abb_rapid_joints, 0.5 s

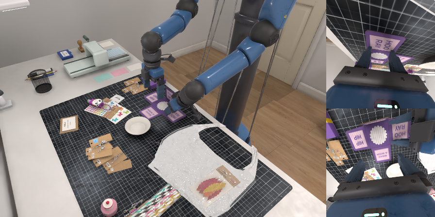R joints -20 6 85 0 -91 25, 448 -82 116, 0 0 -100, 9 100 0, 94. L joints -17 6 59 40 -62 -96, 398 -14 19, -5 -58 -82, 100 -8 0, 50. Torso joints 815. Base. Camera 932 541 691, -50 -57 -65, -75 66 -1
T_ROB_R: MoveAbsJ [-19.9,5.8,85.1,0.1,-90.9,25.0], vmax, fine, tool0;
T_ROB_R: g_MoveTo 94.0;
T_ROB_L: MoveAbsJ [-17.1,5.7,58.9,39.6,-62.5,-96.0], vmax, fine, tool0;
T_ROB_L: g_MoveTo 49.9;
Set_torso [815.2];
Set_base [0.0,0.0,0.0];

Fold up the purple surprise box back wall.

T_ROB_R: MoveAbsJ [-18.2,12.2,70.7,0.0,-82.8,22.7], vmax, fine, tool0;
T_ROB_L: MoveAbsJ [-17.3,6.0,57.7,39.4,-61.8,-96.5], vmax, fine, tool0;
T_ROB_L: g_MoveTo 50.0;
